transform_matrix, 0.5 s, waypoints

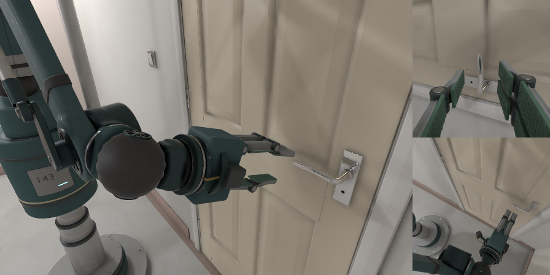R 783 446 1009, -6 92 -39, -2 39 92, 58. Camera 1071 116 1289, -76 47 -45, 54 84 -5
matrix: -0.998 -0.016 -0.055 0.783 -0.057 0.388 0.920 0.446 0.007 0.922 -0.388 1.009; gripper: 0.058

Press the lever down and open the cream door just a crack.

matrix: -0.998 -0.022 -0.053 0.786 -0.057 0.347 0.936 0.464 -0.002 0.938 -0.348 1.002
